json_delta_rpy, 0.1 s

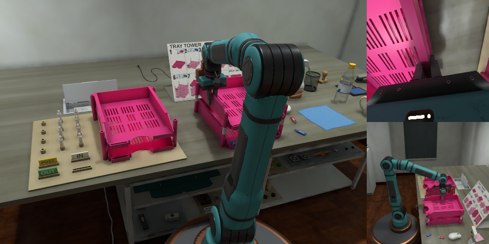R 501 -168 122, -1 -6 -100, 14 99 -6, 14. Camera -483 514 734, 75 -41 -52, -46 -89 4

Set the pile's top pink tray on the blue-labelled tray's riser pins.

{"arm": {"position": {"x": 0.0, "y": -0.1, "z": -0.5}, "rotation": {"roll": 0.2, "pitch": 0.0, "yaw": 0.0}, "grip": 0.00}}
